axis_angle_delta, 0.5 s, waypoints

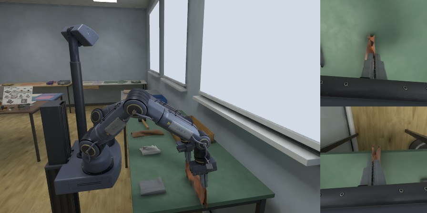R 548 -388 125, 13 0 -99, -99 1 -13, 2. L 550 -172 123, 13 0 -99, 99 -1 13, 2. Base. Camera 198 -1098 688, 19 95 -25, 98 -20 0

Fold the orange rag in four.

right position: -2.8 -0.1 -2.3; rotation: -0.02 -1.00 0.03 9.5; gripper: 0.0
left position: -2.8 0.0 -2.2; rotation: -0.02 -1.00 0.00 9.4; gripper: 0.0
base: 0.0 0.0 0.0
